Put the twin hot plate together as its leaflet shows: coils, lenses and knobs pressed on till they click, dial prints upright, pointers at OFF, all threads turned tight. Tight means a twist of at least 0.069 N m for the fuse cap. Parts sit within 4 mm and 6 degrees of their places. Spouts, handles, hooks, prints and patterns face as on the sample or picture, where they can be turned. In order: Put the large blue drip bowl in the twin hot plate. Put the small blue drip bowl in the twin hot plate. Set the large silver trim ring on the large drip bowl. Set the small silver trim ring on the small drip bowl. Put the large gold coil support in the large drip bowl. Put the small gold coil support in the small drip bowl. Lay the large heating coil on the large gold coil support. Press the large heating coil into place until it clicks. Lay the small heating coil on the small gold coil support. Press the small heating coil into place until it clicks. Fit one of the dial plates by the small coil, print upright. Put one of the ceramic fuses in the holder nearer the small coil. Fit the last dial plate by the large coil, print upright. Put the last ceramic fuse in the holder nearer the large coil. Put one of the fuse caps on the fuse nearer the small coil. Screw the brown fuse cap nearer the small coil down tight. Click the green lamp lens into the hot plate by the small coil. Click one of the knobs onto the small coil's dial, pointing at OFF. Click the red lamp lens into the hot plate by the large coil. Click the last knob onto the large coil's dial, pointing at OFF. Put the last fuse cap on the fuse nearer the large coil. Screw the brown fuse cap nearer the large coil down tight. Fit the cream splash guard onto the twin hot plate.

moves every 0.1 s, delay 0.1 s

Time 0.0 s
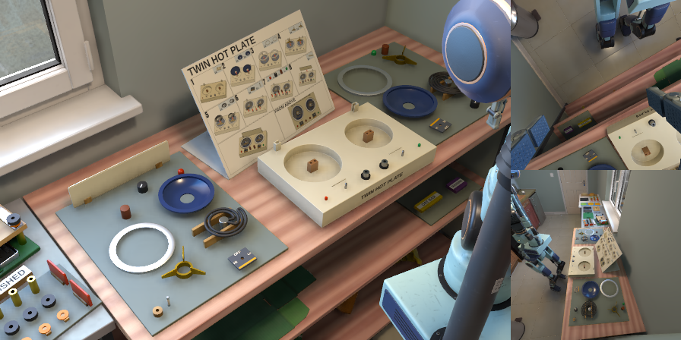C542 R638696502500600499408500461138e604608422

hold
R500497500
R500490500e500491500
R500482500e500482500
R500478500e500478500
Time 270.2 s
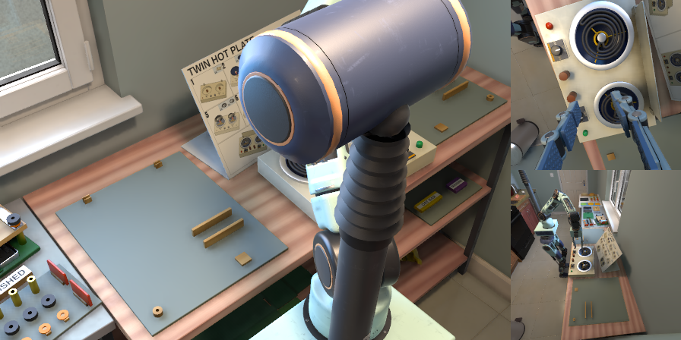C542 R563711549500600499440501580050e525631471

hold
hold
hold
hold
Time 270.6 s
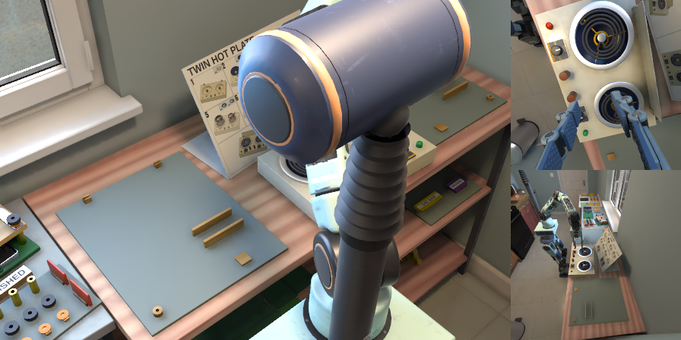C542 R563711549501600499440501580050e525631471

hold
hold
hold
hold
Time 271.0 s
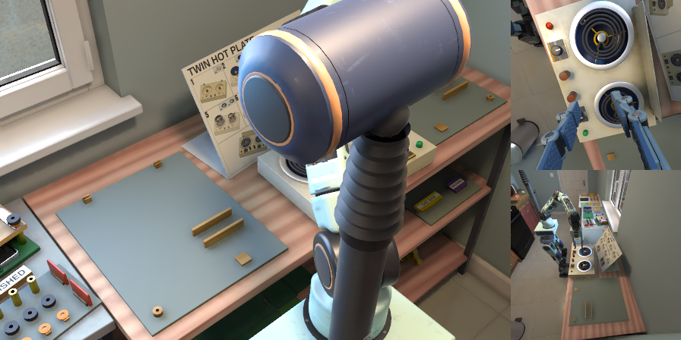C542 R563711549501600499440501580050e525631471

done
